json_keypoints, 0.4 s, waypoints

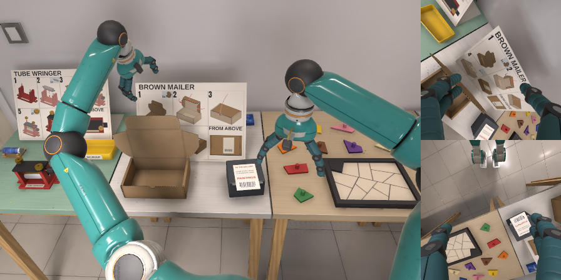R 440 3 300, 0 0 -100, 0 100 0, 126, tips 0 -75 146, 12 74 147, -12 74 147. L 584 507 354, 49 12 -86, 84 -34 43, 97, tips 0 58 146, 12 -56 147, -12 -56 147. Base. Camera -123 -57 840, 69 33 -64, 40 -92 -5
{"right": {"points": [439.6, 2.6, 419.8, 439.4, -70.3, 299.7, 439.7, 75.8, 299.9], "thumb": [0.0, -74.9, 145.6], "index": [11.5, 73.6, 146.7], "middle": [-11.5, 73.6, 146.7]}, "left": {"points": [524.5, 492.5, 457.8, 632.5, 487.7, 379.6, 534.6, 527.2, 329.3], "thumb": [0.0, 57.6, 145.7], "index": [11.5, -56.4, 146.9], "middle": [-11.5, -56.4, 146.9]}, "base": [0.0, 0.0, 0.000]}

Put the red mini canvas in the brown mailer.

{"right": {"points": [439.5, 3.1, 419.9, 439.3, -69.8, 299.8, 439.7, 76.3, 300.0]}, "left": {"points": [523.8, 492.5, 457.4, 632.3, 487.4, 379.5, 534.1, 527.7, 328.9], "thumb": [0.0, 57.6, 145.5], "index": [11.5, -56.8, 146.8], "middle": [-11.5, -56.8, 146.8]}, "base": [0.1, 17.0, -0.014]}
